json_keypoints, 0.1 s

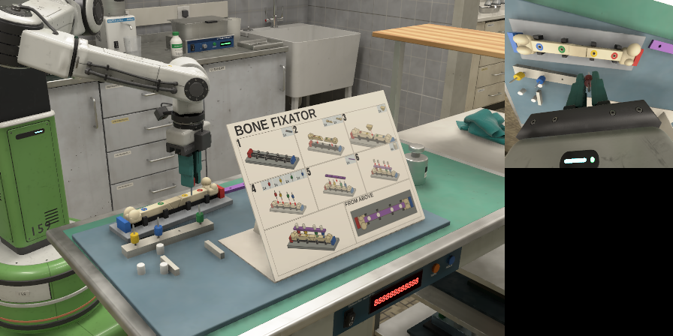R 714 6 109, 0 0 -100, -19 98 0, 15. Base. Camera 1583 -734 599, -63 68 -38, 73 68 0
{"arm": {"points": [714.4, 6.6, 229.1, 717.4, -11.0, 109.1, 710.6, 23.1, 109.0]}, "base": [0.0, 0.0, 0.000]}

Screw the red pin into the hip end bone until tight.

{"arm": {"points": [693.8, 40.8, 228.7, 699.3, 31.9, 108.8, 687.9, 48.4, 108.7]}}
